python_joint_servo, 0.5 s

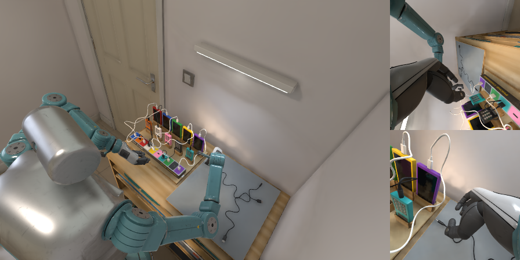R joints 46 35 -29 82 43 -60 32, 634 -267 912, 10 33 -94, 99 -12 6, 16, tips 17 25 106, 17 69 107, 6 44 74. L joints 95 40 -104 139 25 -39 1, 391 -12 1023, 74 -28 -62, 35 94 0, 16, tips 15 -25 124, 15 -68 126, 7 -43 74. Torso joints 318. Base. Camera -62 -441 1843, 65 27 -71, 46 -88 9
right.servo_j([0.800, 0.603, -0.500, 1.426, 0.751, -1.047, 0.553])
right.gripper.move(0.016)
right.move_thumb(0.017, 0.025, 0.106)
right.move_index(0.017, 0.069, 0.107)
right.move_middle(0.006, 0.044, 0.074)
left.servo_j([1.659, 0.692, -1.807, 2.418, 0.434, -0.689, 0.009])
left.gripper.move(0.016)
left.move_thumb(0.015, -0.025, 0.124)
left.move_index(0.015, -0.068, 0.126)
left.move_middle(0.007, -0.043, 0.074)
torso.move(0.318)
base.move(0.000, 0.000, 0.000)

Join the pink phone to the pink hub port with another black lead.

right.servo_j([0.797, 0.515, -0.484, 1.175, 0.753, -0.911, 0.537])
right.gripper.move(0.015)
right.move_middle(0.006, 0.044, 0.075)
left.servo_j([1.669, 0.696, -1.816, 2.409, 0.448, -0.659, -0.008])
left.move_index(0.015, -0.069, 0.126)
left.move_middle(0.007, -0.043, 0.073)
